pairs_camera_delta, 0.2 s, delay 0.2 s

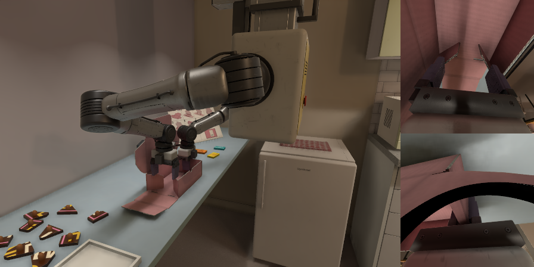R -65 167 1183, -1 97 24, 39 -22 89, 9. L -146 165 983, -1 97 24, 92 10 -38, 85. Base. Camera 1347, 0 -97 -24

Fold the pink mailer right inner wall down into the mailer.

R: position x=+2 y=+21 z=+4 rotation rx=-0.2 ry=+0.0 rz=+0.0 grip=-2 | L: position x=+2 y=+10 z=+0 rotation rx=-0.1 ry=-0.2 rz=-0.3 grip=+1 | base forward=+0 left=+0 turn_left=+0.0
